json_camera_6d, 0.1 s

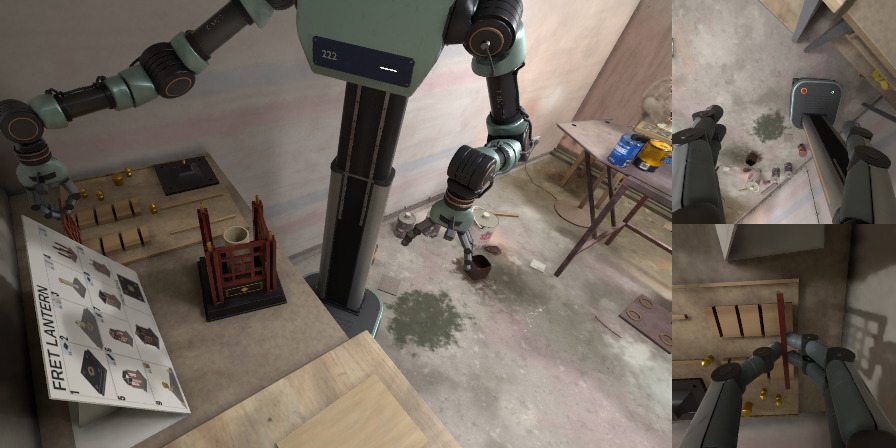R -661 -32 912, -11 74 67, -85 27 -45, 1, tips 0 -9 145, 12 9 147, -12 9 147. L 236 64 887, -11 73 67, -93 -31 19, 126, tips 0 75 145, 12 -74 147, -12 -74 147. Base. Camera 1669, 11 -74 -67
{"right": {"position": [-0.661, -0.032, 0.912], "rotation": [0.509, 0.621, -0.596, -0.853, 0.272, -0.446], "gripper": 0.001, "thumb": [0.000, -0.009, 0.145], "index": [0.012, 0.009, 0.147], "middle": [-0.012, 0.009, 0.147]}, "left": {"position": [0.236, 0.064, 0.887], "rotation": [-0.350, 0.602, -0.717, -0.931, -0.311, 0.192], "gripper": 0.126, "thumb": [0.000, 0.075, 0.145], "index": [0.012, -0.074, 0.147], "middle": [-0.012, -0.074, 0.147]}, "base": [0.000, 0.000, 0.000]}

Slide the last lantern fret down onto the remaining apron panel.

{"right": {"position": [-0.656, -0.062, 0.889], "rotation": [0.599, 0.583, -0.549, -0.793, 0.336, -0.508], "gripper": 0.000, "thumb": [0.000, 0.005, 0.139], "index": [0.012, -0.002, 0.142], "middle": [-0.012, 0.001, 0.143]}, "left": {"position": [0.236, 0.063, 0.887], "rotation": [-0.350, 0.602, -0.718, -0.931, -0.312, 0.192], "gripper": 0.126, "thumb": [0.000, 0.075, 0.145], "index": [0.012, -0.074, 0.147], "middle": [-0.012, -0.074, 0.147]}, "base": [0.000, 0.000, 0.000]}
